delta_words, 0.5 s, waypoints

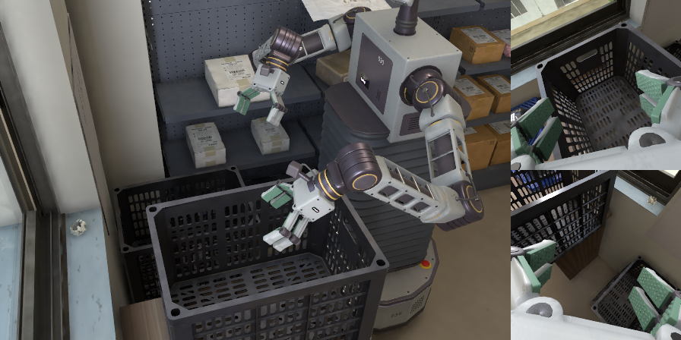R 3 862 1272, -37 72 -58, -76 12 64, 110. L 35 820 813, -74 67 1, -2 -4 100, 110. Camera 1220, 0 64 77, 100 0 0

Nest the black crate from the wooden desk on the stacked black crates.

R right 20 down 10 near 114 tipaway 13 cw 32 tipright 7 close 35 L right 15 down 50 near 110 ccw 14 tipright 17 close 35
